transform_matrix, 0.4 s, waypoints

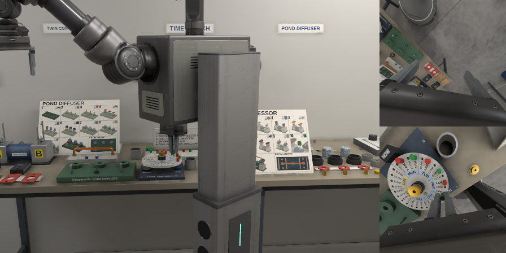R 314 -109 120, 0 -1 -100, -87 -49 0, 11. L 417 478 480, 0 0 -100, 0 100 0, 110. Base. Camera -899 822 587, 74 -63 -23, -64 -77 0
right matrix: 0.490 -0.871 0.000 0.314 -0.871 -0.490 -0.005 -0.109 0.005 0.002 -1.000 0.120; gripper: 0.011
left matrix: -1.000 0.000 0.000 0.417 0.000 1.000 -0.001 0.478 0.000 -0.001 -1.000 0.480; gripper: 0.110
base: 0.000 0.000 0.000

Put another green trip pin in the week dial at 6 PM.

right matrix: 0.481 -0.877 0.000 0.307 -0.877 -0.481 -0.005 -0.097 0.004 0.002 -1.000 0.098; gripper: 0.000
left matrix: -1.000 0.000 0.000 0.417 0.000 1.000 0.000 0.477 0.000 0.000 -1.000 0.480
